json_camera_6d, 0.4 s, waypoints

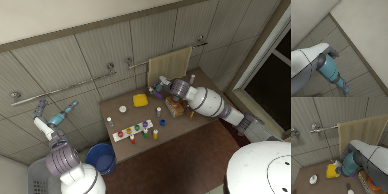R 49 -49 1099, -59 43 68, 11 -79 60, 8, tips 20 38 154, 23 77 156, 9 56 78. L -367 26 700, 11 -75 65, 99 6 -11, 119, tips 21 13 152, 30 -130 154, 6 -130 154. Base. Camera 1106, -2 -57 -82
{"right": {"position": [0.049, -0.049, 1.099], "rotation": [-0.800, -0.432, -0.416, 0.114, -0.791, 0.601], "gripper": 0.008, "thumb": [0.020, 0.038, 0.154], "index": [0.023, 0.077, 0.156], "middle": [0.009, 0.056, 0.078]}, "left": {"position": [-0.367, 0.026, 0.700], "rotation": [-0.042, -0.655, -0.754, 0.993, 0.059, -0.106], "gripper": 0.119, "thumb": [0.021, 0.013, 0.152], "index": [0.030, -0.130, 0.154], "middle": [0.006, -0.130, 0.154]}, "base": [0.000, 0.000, 0.000]}

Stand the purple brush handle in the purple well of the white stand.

{"right": {"position": [0.017, 0.017, 1.064], "rotation": [-0.529, -0.534, -0.659, 0.061, -0.799, 0.598], "gripper": 0.000, "thumb": [0.024, 0.062, 0.146], "index": [0.027, 0.053, 0.148], "middle": [0.009, 0.056, 0.078]}, "left": {"position": [-0.367, 0.025, 0.700], "rotation": [-0.042, -0.655, -0.754, 0.993, 0.058, -0.105], "gripper": 0.119, "thumb": [0.021, 0.013, 0.152], "index": [0.030, -0.130, 0.154], "middle": [0.006, -0.130, 0.154]}, "base": [0.000, 0.000, 0.000]}
